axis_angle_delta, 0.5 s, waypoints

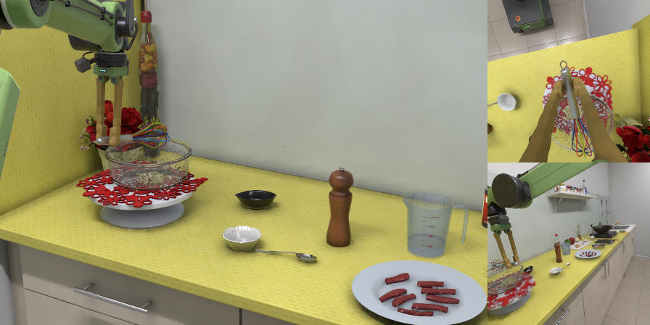R 828 349 1101, -14 0 -99, 0 100 0, 16. Camera -454 -716 1631, 82 46 -34, 49 -87 0

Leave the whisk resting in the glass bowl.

position: 0.6 0.0 -1.4; rotation: -0.07 1.00 0.00 2.6; gripper: 0.0
